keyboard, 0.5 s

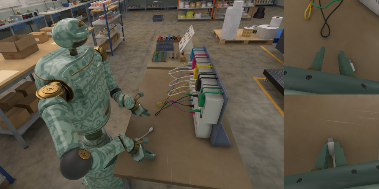R 6 782 516, 65 75 14, 23 -2 -97, 15. L -5 729 801, 61 74 29, 40 2 -91, 32. Base. Camera 1674, -3 58 81, 100 5 0

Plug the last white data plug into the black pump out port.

R> x15 L> d16 f35 s68 q2
